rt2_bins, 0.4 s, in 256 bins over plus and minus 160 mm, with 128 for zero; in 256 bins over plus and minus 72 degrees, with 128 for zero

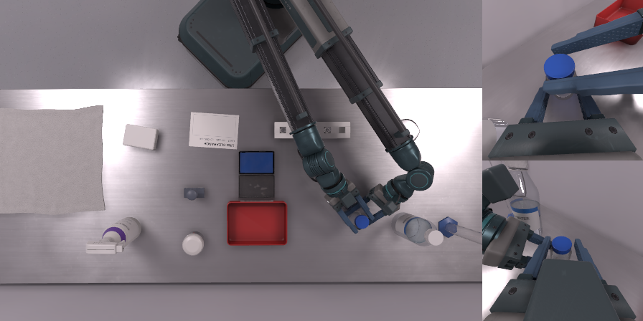R 372 837 78, 9 93 -34, 100 -10 0, 49. L 376 836 19, 80 3 -59, 4 -100 0, 45. Camera 483 454 1108, 1 1 -100, -70 71 0

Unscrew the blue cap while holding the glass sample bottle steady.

0 128 128 129 128 129 111 195 128 128 128 128 128 128 194
